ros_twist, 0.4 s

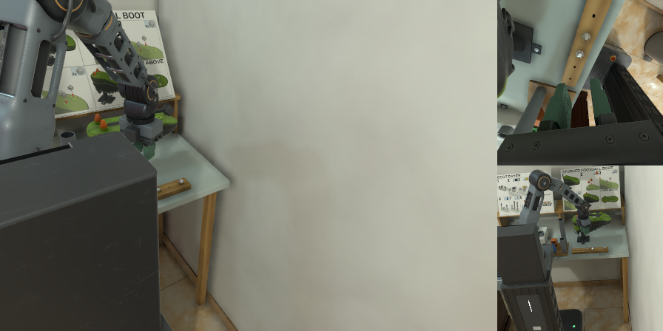R 272 -318 171, -1 0 -100, -87 -49 1, 28. Base. Camera -442 12 689, 57 -60 -57, -65 -75 14

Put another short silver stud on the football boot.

twist: {linear: {x: -0.002, y: 0.000, z: -0.190}, angular: {x: 0.00, y: 0.00, z: 0.00}}
gripper: {position: 0.028}
cmd_vel: {linear: {x: 0.000, y: 0.000}, angular: {z: 0.000}}
